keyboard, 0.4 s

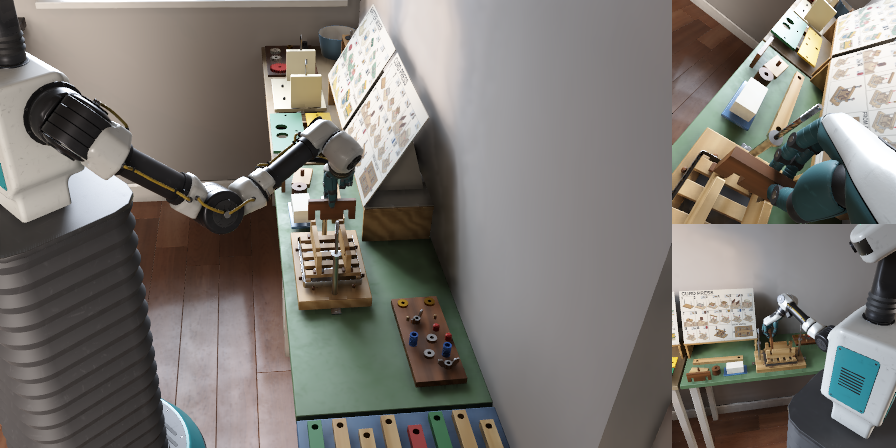R 20 1006 1555, 0 100 0, -7 0 100, 8, tips 15 36 125, 24 58 125, 6 59 125, -10 42 56, -22 42 51. Base. Camera 1195, 2 57 82, 100 -3 0

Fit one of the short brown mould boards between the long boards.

> a6 f5 w4 q2 x8
